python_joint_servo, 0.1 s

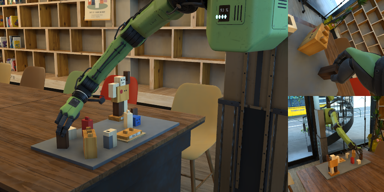R joints -44 65 55 43 23, 234 -628 79, 35 -29 -89, 79 61 11, 26, tips 15 24 124, 24 64 126, 6 66 125, -10 40 66. Torso joints 756. Base. Camera 844 393 470, -71 -68 -21, -69 72 0
arm.servo_j([-0.772, 1.134, 0.966, 0.749, 0.401])
arm.gripper.move(0.026)
arm.move_thumb(0.015, 0.024, 0.124)
arm.move_index(0.024, 0.064, 0.126)
arm.move_middle(0.006, 0.066, 0.125)
arm.move_ring(-0.010, 0.040, 0.066)
torso.move(0.756)
base.move(0.000, 0.000, 0.000)

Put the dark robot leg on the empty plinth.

arm.servo_j([-0.772, 1.134, 0.965, 0.750, 0.401])
arm.gripper.move(0.024)
arm.move_thumb(0.016, 0.026, 0.124)
arm.move_index(0.024, 0.064, 0.125)
arm.move_middle(0.006, 0.063, 0.125)
